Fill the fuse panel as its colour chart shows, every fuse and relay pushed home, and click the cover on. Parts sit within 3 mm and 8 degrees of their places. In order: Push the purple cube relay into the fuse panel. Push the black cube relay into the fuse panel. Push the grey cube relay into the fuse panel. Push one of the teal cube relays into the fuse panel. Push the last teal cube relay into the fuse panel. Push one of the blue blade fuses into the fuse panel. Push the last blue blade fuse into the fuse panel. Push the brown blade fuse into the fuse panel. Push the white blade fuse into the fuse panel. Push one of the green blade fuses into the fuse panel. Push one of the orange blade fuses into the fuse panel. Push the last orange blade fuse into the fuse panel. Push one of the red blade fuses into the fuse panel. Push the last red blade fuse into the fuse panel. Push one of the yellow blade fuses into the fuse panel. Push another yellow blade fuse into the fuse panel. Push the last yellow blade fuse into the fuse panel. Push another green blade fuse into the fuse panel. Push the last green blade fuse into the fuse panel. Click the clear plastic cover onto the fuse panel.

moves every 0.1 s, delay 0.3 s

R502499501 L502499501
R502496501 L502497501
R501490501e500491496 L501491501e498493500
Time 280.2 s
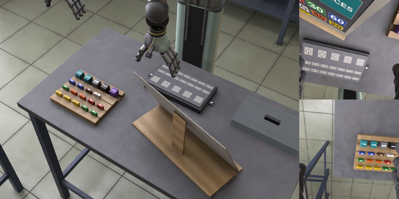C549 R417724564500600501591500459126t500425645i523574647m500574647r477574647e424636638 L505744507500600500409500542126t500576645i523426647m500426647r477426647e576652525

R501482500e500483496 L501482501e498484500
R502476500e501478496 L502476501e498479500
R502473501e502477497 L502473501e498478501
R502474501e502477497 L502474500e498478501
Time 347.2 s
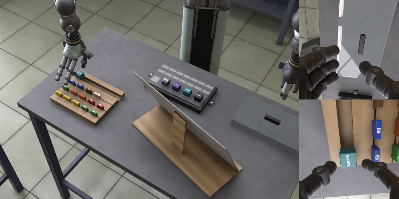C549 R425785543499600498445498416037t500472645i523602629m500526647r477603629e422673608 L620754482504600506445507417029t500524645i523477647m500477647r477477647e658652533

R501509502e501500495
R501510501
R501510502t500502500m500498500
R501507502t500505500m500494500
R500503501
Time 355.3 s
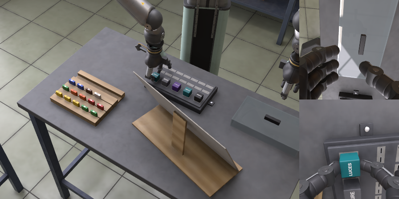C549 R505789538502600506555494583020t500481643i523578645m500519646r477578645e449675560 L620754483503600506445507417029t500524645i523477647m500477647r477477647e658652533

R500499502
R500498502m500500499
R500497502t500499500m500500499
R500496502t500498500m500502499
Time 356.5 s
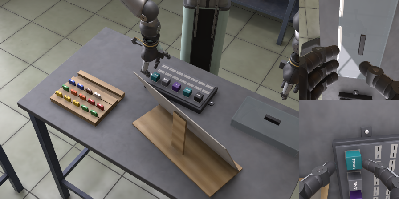C549 R500780537502600506555494583036t500472645i523599633m500526647r477597633e445669564 L620754482503600506445507417029t500524645i523477647m500477647r477477647e658652533

R445499498m500499500
R445499498500500499500t500507498i500498502m500489496r500499501
R445499498t500501500i500500499m500499500r500499500e486504525
R445499499t500501500m500499500
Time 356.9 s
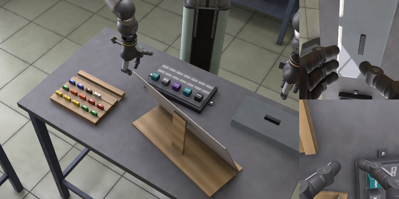C549 R478778537503600507555492583022t500479645i523602629m500519647r477603629e435666576 L620755482503600506445507417029t500524645i523477647m500477647r477477647e658652533

R445499499500500500500t500509497i500499501m500487495r500499501
R445499498t500499501i500502498m500501501r500503498
R445499498500500500500t500502500m500496499
R447500498t500497502i500503497m500508503
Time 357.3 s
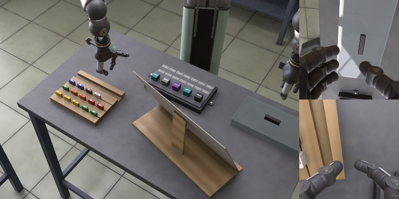C549 R454778535505600507555491583016t500482644i523600632m500515646r477599632e428667588 L620754482503600506445507417029t500524645i523477647m500477647r477477647e658652533

R453503498500499500500i500504496
R459507499i500504496
R470513500500500500500m500502501
R480517500
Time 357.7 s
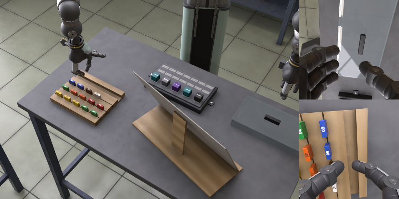C549 R430779534506600508555490583012t500483644i523599632m500513645r477601631e426668592 L620754482504600506445507417029t500524645i523477647m500477647r477477647e658652533

R490511501
hold
hold
R502498501
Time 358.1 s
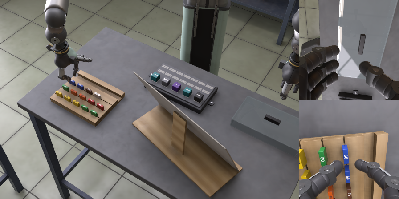C549 R418785533507599508554489583016t500482645i523600632m500516647r477601631e427671589 L619754482504600506445507417029t500524645i523477647m500477647r477477647e658652533

hold
hold
R502499500
hold
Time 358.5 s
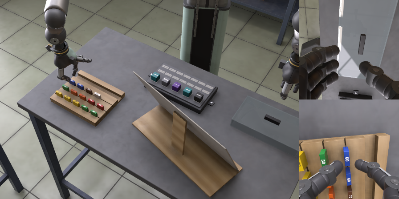C549 R418785533506599508554490583016t500482645i523600632m500516647r477601631e428671589 L620754482504600506445507417029t500524645i523477647m500477647r477477647e658652533

R502499501
hold
hold
hold
R500504501500500502500
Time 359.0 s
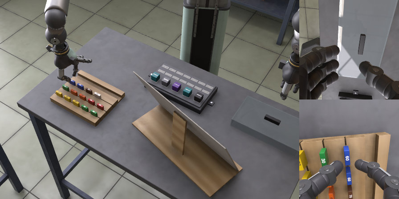C549 R418785533506599508554490583016t500482645i523600632m500516647r477601631e428671589 L620754482504600506445507417029t500524645i523477647m500477647r477477647e658652533

R500509502500500503500
R500511502
R501511502500500501500t500502500i500503497m500498500
R501507501t500505500m500495500
R501503500t500505500m500495500
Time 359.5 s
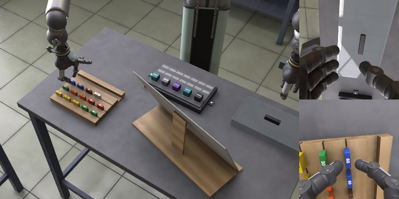C549 R418788533504600508555491583016t500482645i523600632m500516647r477601631e428672588 L620754482504600506445507417029t500524645i523477647m500477647r477477647e658652533

Rt500501500m500498500
Rt500508497i500502498m500488495r500501499
Rt500514493i500499501m500478489r500497502
Rt500517492i500496504m500475487r500494505
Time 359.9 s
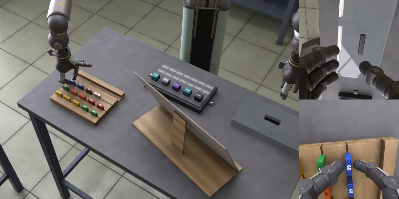C549 R417791533504600508555491583010t500485645i523599632m500513647r477601631e429674587 L620754482504600506445507417029t500524645i523477647m500477647r477477647e658652533

Rt500517492i500494505r500493506
R501498502i500494505m500476487r500495504
R501493502i500494504r500496503
R501487501r500496502
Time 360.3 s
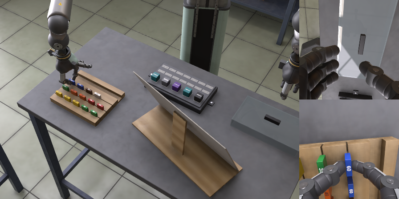C549 R417791533504600508555491583003t500488644i523597634m500509645r477596635e429674587 L620754482504600506445507417029t500524645i523477647m500477647r477477647e658652533

R502481501t500515493m500477488r500497502
R503478501
R508477501r500496503
R517478501r500497502
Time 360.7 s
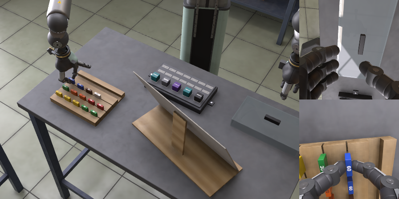C549 R417790533503600508555491583003t500488644i523589640m500509645r477591638e428673588 L620754482504600506445507417029t500524645i523477647m500477647r477477647e658652533

R528484502i500504497m500478488r500499501
R537489502
R546494502
R551498502
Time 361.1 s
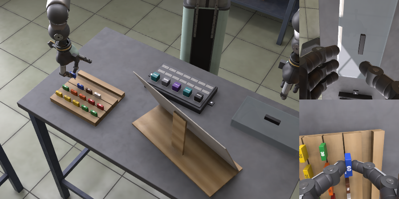C549 R421780533503600508555492583003t500488644i523584643m500509645r477587641e426669591 L620754482504600506445507417029t500524645i523477647m500477647r477477647e658652533

R554500502
R554499502
R554499502e509499480
R553499502
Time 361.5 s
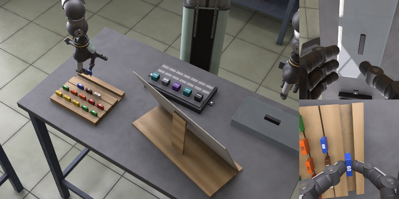C549 R439777534503600508555492583003t500488644i523584643m500509645r477587641e426668592 L620754482504600506445507417029t500524645i523477647m500477647r477477647e658652533

R554499502
R553500503
R553499502
R553499502e521502468
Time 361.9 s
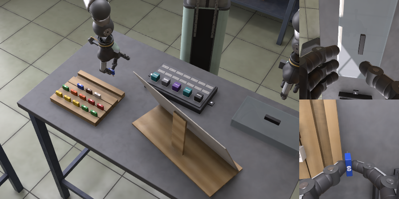C549 R460777534503600508555492583003t500488644i523584643m500509645r477588641e429669585 L620754482504600506445507417029t500524645i523477647m500477647r477477647e658651533

R554499502
R553498502
R553499502
R553500503
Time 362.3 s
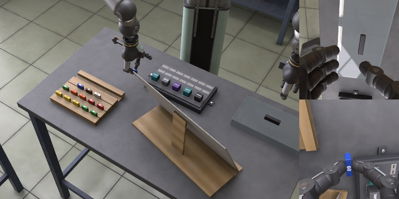C549 R486777535503600508555492583003t500488644i523584643m500509645r477588641e436670574 L620755482504600506445507417029t500524645i523477647m500477647r477477647e658652533

R552499503e535505469
R553499502e538505470
R552499502e541507472
R551500502t500518491m500473485r500501499e542508475
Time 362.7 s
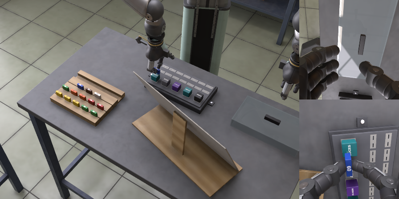C549 R509777536503600508555492583003t500488644i523584643m500509645r477588641e448673560 L620754482503600506445507417029t500524645i523477647m500477647r477477647e658652533

R547501502t500525486m500465476e540507479
R541504502m500464475
R529508502m500463475r500498501
R519512502r500496502
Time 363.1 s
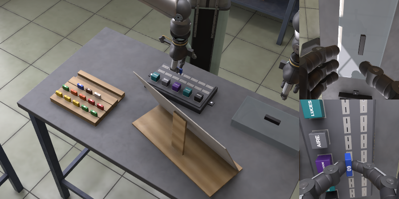C549 R529777536503600508555492583003t500488644i523584643m500509645r477588641e465676548 L620755482503600506445507417029t500524645i523477647m500477647r477477647e658652533

R508515501
R502515501r500496502
R499509501r500496502
hold
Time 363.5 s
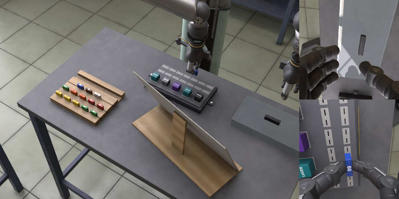C549 R545780537503600508555492583002t500489644i523584643m500509645r477587641e478679543 L620755482503600506445507417029t500524645i523477647m500477647r477477647e658652533

Rr500496502
hold
hold
hold
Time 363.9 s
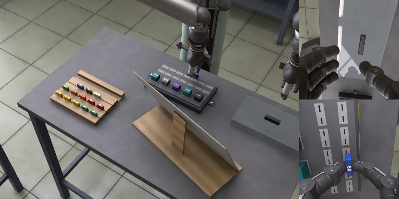C549 R546785537503600508555492583002t500489644i523584643m500509645r477582643e479682543 L620755482503600506445507417029t500524645i523477647m500477647r477477647e658652533

R499499502
R498499502
hold
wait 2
R499500501
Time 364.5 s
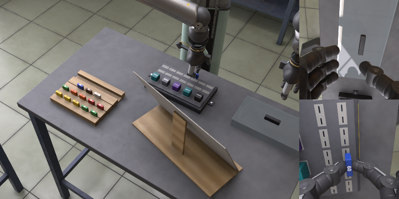C549 R546785537503600508555492583002t500489644i523584643m500509645r477580645e479682543 L620755482503600506445507417029t500524645i523477647m500477647r477477647e658652533

R498500500500501500500
R498500500
R499500500
R500501501
R500502501
R499503501
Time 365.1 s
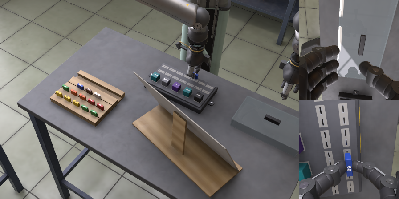C549 R546785536503600508555492583002t500489644i523584643m500509645r477580645e478682544 L620755482503600506445507417029t500524645i523477647m500477647r477477647e658652533

R499504501
R499504501
R499504501
R499504501
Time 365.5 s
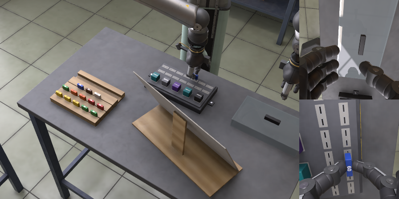C549 R546786536503600508555492583002t500489644i523584643m500509645r477580645e478683544 L620755482503600506445507417029t500524645i523477647m500477647r477477647e658652533

hold
hold
R499504501
R499506501
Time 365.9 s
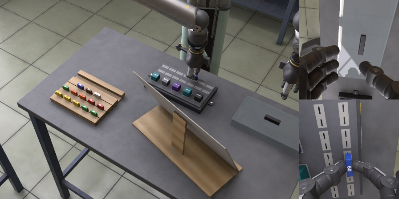C549 R546788536503600508555492583002t500489644i523584643m500509645r477580645e479684544 L620755482503600506445507417029t500524645i523477647m500477647r477477647e658652533

R499508502
R499509502
R498510501
R498508501
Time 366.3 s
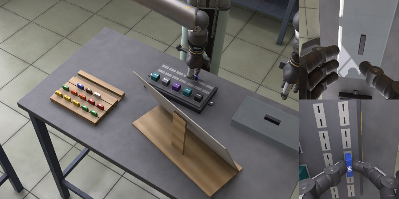C549 R546788536503600508555492583002t500489643i523584643m500509645r477580645e479684544 L620755482503600506445507417029t500524645i523477647m500477647r477477647e658652533

hold
Rt500519490i500504497m500470482r500499500
R499504502t500507497i500502499m500489495
R499501502t500499500i500501500m500500501r500501500
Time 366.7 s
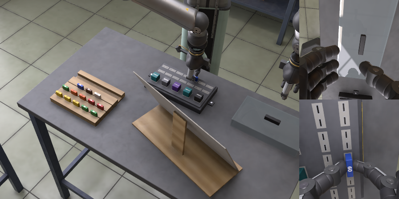C549 R546790536503600508555492583002t500490643i523584643m500509645r477579645e479685544 L620755482503600506445507417029t500524645i523477647m500477647r477477647e658652533

R499500502r500501500
R499499502t500499500m500499500
R499498502t500499500m500499499
R499496502t500497500i500503498m500502499r500504498
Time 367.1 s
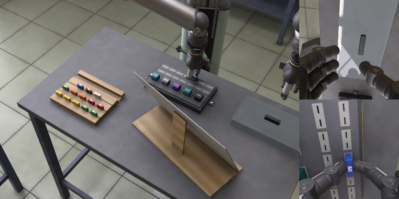C549 R546789536503600508555492583004t500489643i523584643m500511646r477579645e479685544 L620755482503600506445507417029t500524645i523477647m500477647r477477647e658652533

R500490501t500497500m500503499
R499484501
R492481501i500504498r500505497
R484481500t500499501i500510493m500501501r500511493
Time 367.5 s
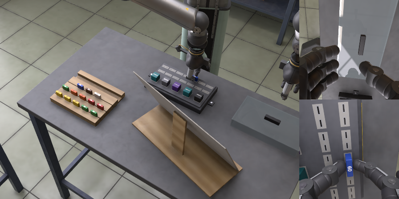C549 R546789536503600508555492583007t500487644i523584643m500512646r477580645e479685544 L620755482503600506445507417029t500524645i523477647m500477647r477477647e658652533

R472486499t500498501i500511492m500501501r500515490e478485507
R462491498i500512491
R454495498i500508493r500509492
R448498498i500505495r500505495
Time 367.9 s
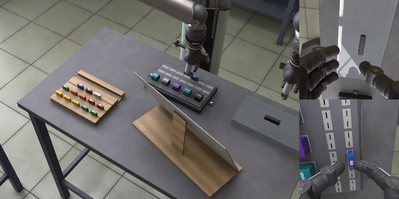C549 R543782536503600508555492583012t500485644i523589640m500515646r477587641e474680545 L620755482503600506445507417029t500524645i523477647m500477647r477477647e658652533

R446500498i500503497r500504496
R446500497r500504496
R446499497r500506494
R447499497r500504496e472492526
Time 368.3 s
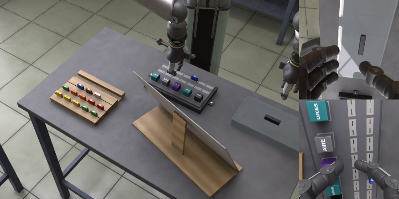C549 R523779535503600508555492583014t500483644i523600631m500515646r477598633e459675552 L620755482503600506445507417029t500524645i523477647m500477647r477477647e658652533

R448499497e475491526
R447499497e479495524
R446499497e481495524
R447500497e484495522
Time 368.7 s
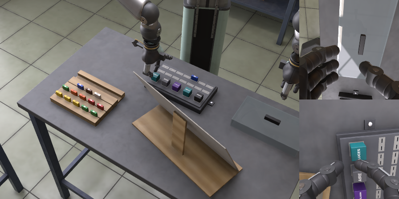C549 R500779533504600508555492583014t500483644i523602629m500515646r477598633e444673565 L620754482503600506445507417029t500524645i523477647m500477647r477477647e658652533

R447499497
R448499497r500504496
R448499497
R448499498
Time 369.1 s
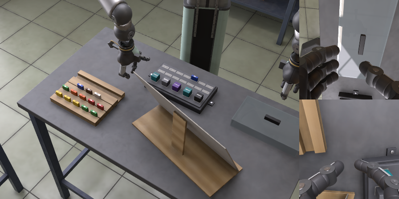C549 R476779531504600508555491583014t500483644i523602629m500515646r477598633e435670576 L620755482503600506445507417029t500524645i523477647m500477647r477477647e658652533

R447499497
R449499497
R454502498r500504496e501499501
R459506498e503501495
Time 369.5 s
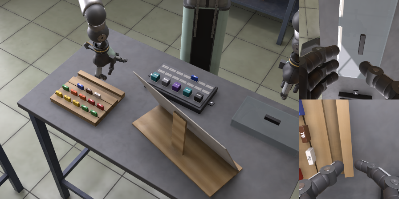C549 R453779529504600508555491583014t500483644i523602629m500515646r477597634e430669584 L620754482503600506445507417029t500524645i523477647m500477647r477477647e658652533

R470511498e505505491
R481515499
R491510500r500504497
hold
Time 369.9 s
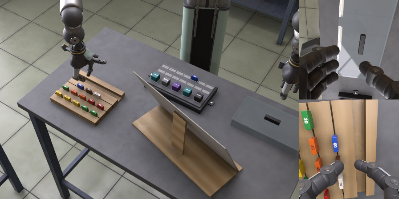C549 R432781528504600508555491583014t500483644i523602629m500515646r477597634e429669586 L619755482504600506445507417029t500524645i523477647m500477647r477477647e658652533

R501498502499500500500
Rr500504496
Rr500504497
hold
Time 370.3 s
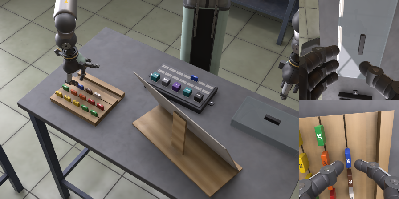C549 R426785527504600508555491583014t500483644i523602629m500515646r477598633e430671584 L620755482504600506445507417029t500524645i523477647m500477647r477477647e658652533

hold
R503499500
hold
R503499501
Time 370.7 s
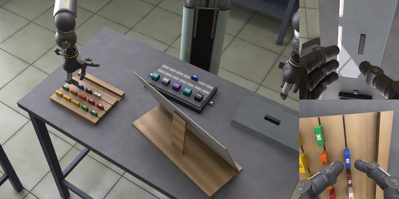C549 R426785527504600507555492583014t500483644i523602629m500515646r477601631e430671584 L620754482504600506445507417029t500524645i523477647m500477647r477477647e658652533

hold
hold
hold
R500504501500499501500
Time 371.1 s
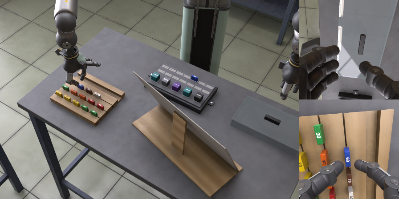C549 R427785527504600508555492583014t500483644i523602629m500515646r477603629e430671584 L620755482504600506445507417029t500524645i523477647m500477647r477477647e658652533

R500509501
R501512501
R501511500t500500501m500499500
R501507501t500504501m500495500
